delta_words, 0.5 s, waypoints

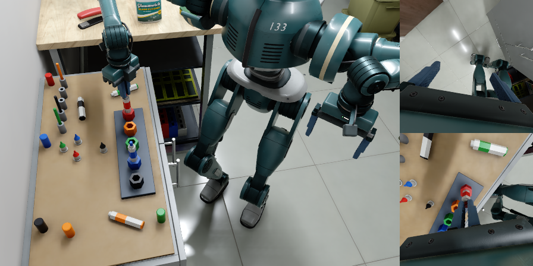R -206 800 828, 0 100 1, 57 -1 82, 8. L 350 662 536, 0 100 0, -84 0 55, 110. Base. Camera 939, 3 77 64, 100 -4 0

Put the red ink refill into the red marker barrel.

R down 1 tipaway 0 open 31 L down 1 tipaway 0 B500500500
